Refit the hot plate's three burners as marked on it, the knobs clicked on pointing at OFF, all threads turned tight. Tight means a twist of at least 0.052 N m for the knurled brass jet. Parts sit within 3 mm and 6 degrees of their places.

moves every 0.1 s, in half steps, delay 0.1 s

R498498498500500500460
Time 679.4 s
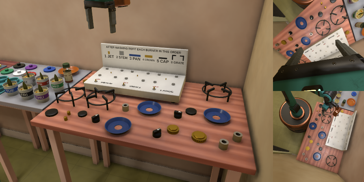C529 R464548452500600500422500563110

R496502496500500500460
R490512492500500500460
R480528486500502500460
R468548480500504500460
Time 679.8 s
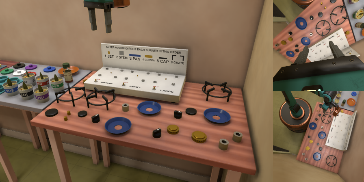C529 R463549452500600500422500563059

R454572472500508500477
R444592464500510500500
R434606458500512500500
R430614454502512500500
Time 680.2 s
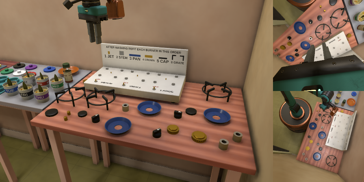C529 R456561448500600500425500566026

R428616454502512500500
R428618454502512500500
R426618454500514500500
R428618454500514500500
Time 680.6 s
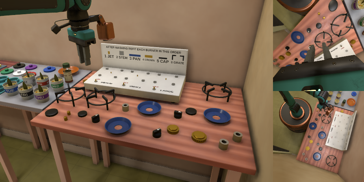C529 R445579441500600500429500571026

R426618454500514500500
R428616454500514500500
R430618456500512500500
R432618458500512500500
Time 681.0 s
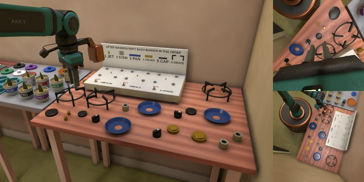C529 R434598434500600500435500576026

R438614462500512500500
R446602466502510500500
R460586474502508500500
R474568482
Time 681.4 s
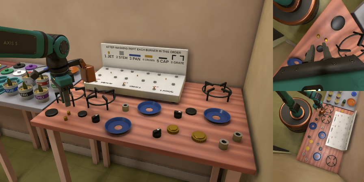C529 R424616428501600500440501580026

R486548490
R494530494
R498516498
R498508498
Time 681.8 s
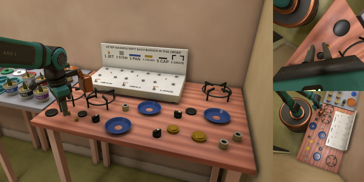C529 R422624427500600500441500581026

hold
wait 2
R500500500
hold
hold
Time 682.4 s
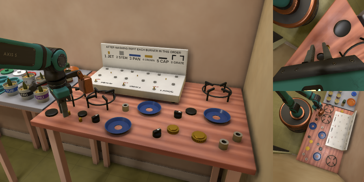C529 R422625427500600500441500581026

R506498498500496500500
R514498496500492500500
R524496494500484500500
R534498494500476500500
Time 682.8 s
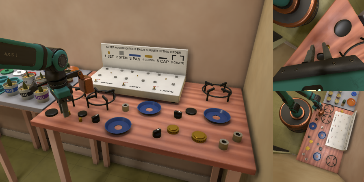C529 R423625427500600500440500580026

R544498492500466500500
R550500492500458500500
R554502490500454500500
R552504492500456500500
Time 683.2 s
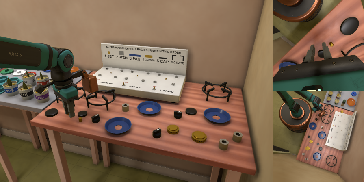C529 R429625426500600500428500569026

R544508492500462500500
R534514494500470498500
R520522496
R510528498
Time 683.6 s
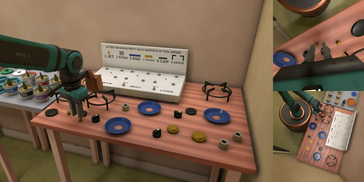C529 R436627425500600500414500552026

R502526498
R500520498
R498510498500500500500
hold
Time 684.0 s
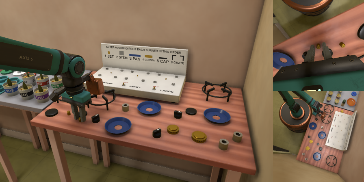C529 R438631424500600500413500548026

hold
hold
R500498498
hold
hold
R500496496
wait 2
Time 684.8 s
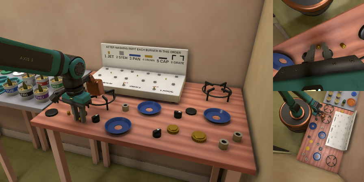C529 R438632424500600500413500548026

hold
R498498500500500500474
hold
hold
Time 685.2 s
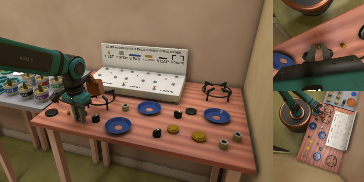C529 R438631424500600500413500548013

hold
R500498498
R500492498
R500482498
R500462506500502500500
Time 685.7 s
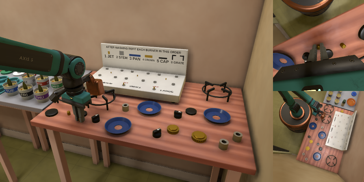C529 R438631424500600500413500548012

R504442516500508500500
R508430538500516500500
R514426564500526500500
R519434586500534500500
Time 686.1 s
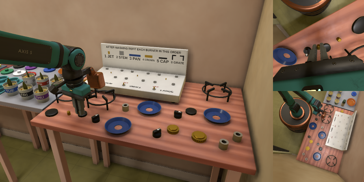C529 R439623427500600500415500553012

R523442600500538500500
R525452608500540500500
R527460612500542500500
R527466616500542500500
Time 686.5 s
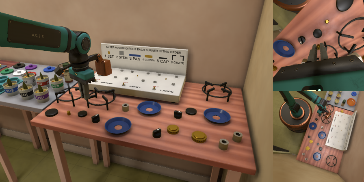C529 R442614443500600500427500569012

R527470618502542500500
R529470618502540500500
R527470616502540500500
R527472616500540500500
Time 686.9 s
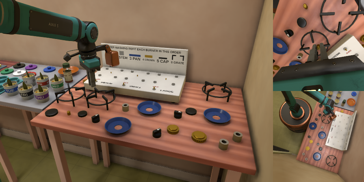C529 R447609461500600500445500584012

R527472618500542500500
R529472618500542500500
R529472618502542500500
R529474616502540500500
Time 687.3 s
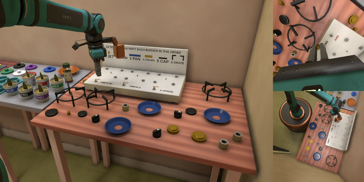C529 R451605480500600499465501594012

R527476616502540500500
R527482618500540500500
R527490618500542500500
R527506608500538500500
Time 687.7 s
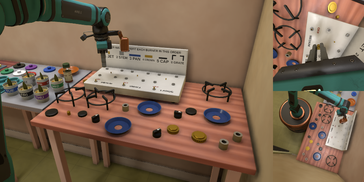C529 R455602499500600500487500599012

R525524594502532500500
R516536568502522500500
R510542540
R504536518
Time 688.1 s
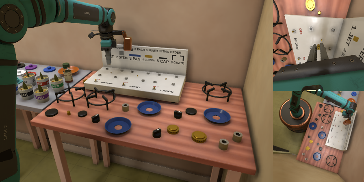C529 R459606514500600500504500600012

R502528504500502500500
R500516500
R500508500
R500502498
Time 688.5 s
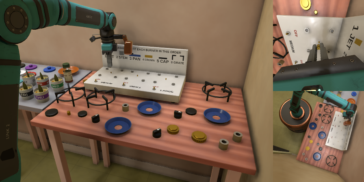C529 R459610515500600500505500600012

hold
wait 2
R500498498
R500500498
R502504498
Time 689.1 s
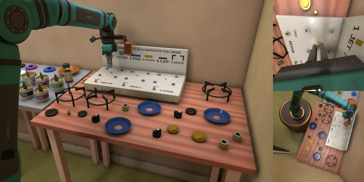C529 R459611515500600500505500600012

R502512498
R502518498
R500524498
R500522498
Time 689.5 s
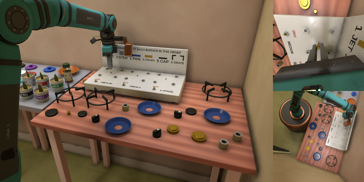C529 R459613515500600500505500600012

R500520498500502500500
R500514498500514500500
R500510498500524500500
R500508498500534500500
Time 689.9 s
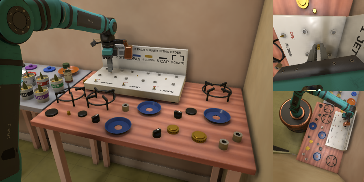C529 R459617515500600499508501600012

R500506498500536500500
R500508498500538500500
R500508498500542500500
R500504498500562500500
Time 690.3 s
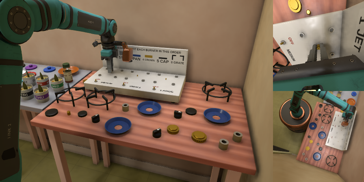C529 R459618516500600500528500596012

R500504498500574500500
R500504496500562500500
R500504496500538500500
hold
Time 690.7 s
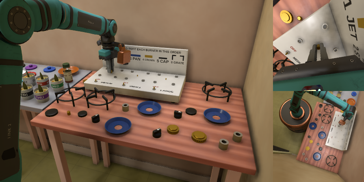C529 R460618516500600500559500581012

hold
hold
R500504496500500500510
R500500496500500500505
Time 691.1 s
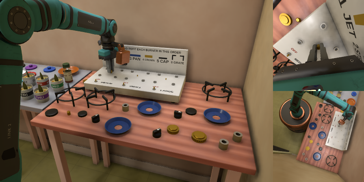C529 R460618516500600500562500579012

R500498496
R500492498
R500494498500492500500
R500496498500460500500
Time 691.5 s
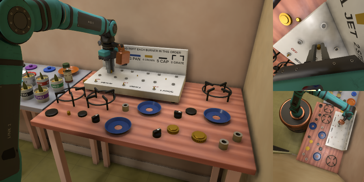C529 R459618515500600500562500579017

R502496498500430500500
R510496494500432500500
R518496494500454500500
R520498496
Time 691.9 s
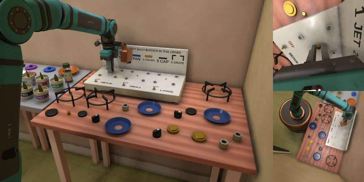C529 R460618515500600499536501593017

R512498502
R490498510
R470496512
R466496504
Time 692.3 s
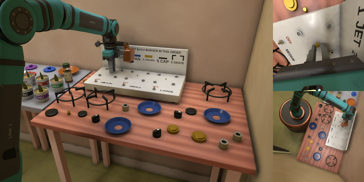C529 R461618516500600499531501595018

R476496494
R504496484
R528496480
R534496490
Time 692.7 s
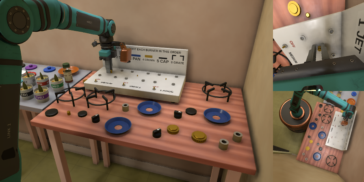C529 R458618515500600499531501595017

R524498502
R494498514
R472498516
R466498506
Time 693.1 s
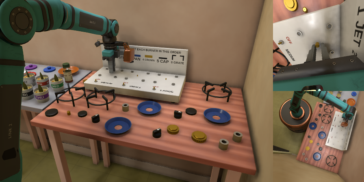C529 R461618516500600499531501595018

R476496494
R504496484
R528496480
R534498490
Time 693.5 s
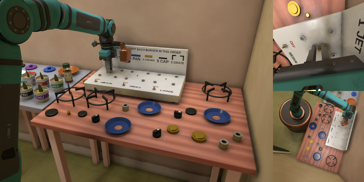C529 R458618515500600499531500595017

R524498502
R496498512
R472498516
R466496506
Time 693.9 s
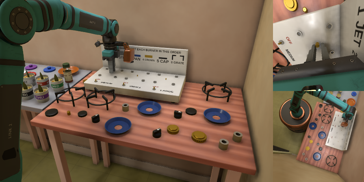C529 R461618516500600499531501595018

R476496494
R504496484502500500500
R528496480
R534498490
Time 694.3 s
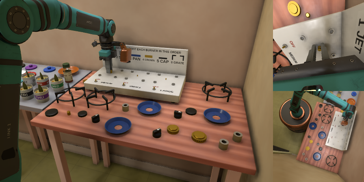C529 R458618515500600500531500595017

R524498502
R496498512
R472498516
R466498506
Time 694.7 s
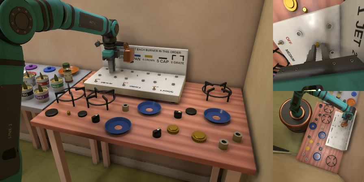C529 R461618516500600500531500595017

R476496494
R504496484
R528496480
R534498490
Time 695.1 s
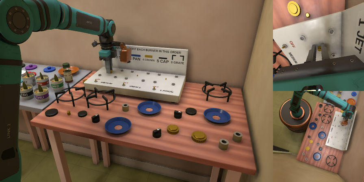C529 R458618515500600500531500595018

R524498502
R496498512
R472498516
R466496506
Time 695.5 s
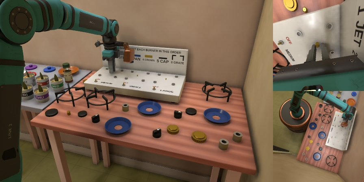C529 R461619516500600500531500595018

R476496494
R504496484
R528496480
R534498490
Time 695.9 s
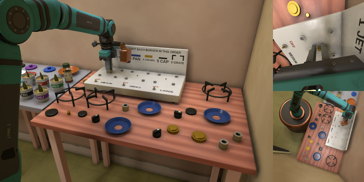C529 R458619515500600500531500595017

R524498502
R496498512
R472498516
R466496506
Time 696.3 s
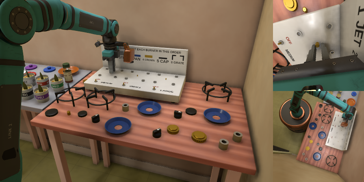C529 R461619516500600500531500595017

R476496494
R504496484
R528496480
R534498490
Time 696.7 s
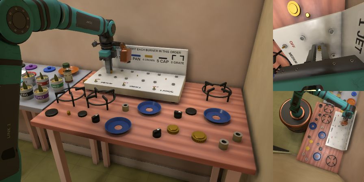C529 R458619515500600500531500595017

R524498502
R496498512
R472498516
R466496506
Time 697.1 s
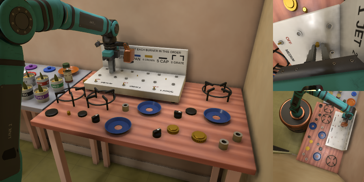C529 R461619516500600500531500595017

R474496494
R498496486
R518498482
R520498492
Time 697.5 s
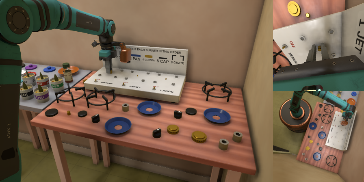C529 R458619516500600500531500595017

R510498498
R502496502
hold
hold
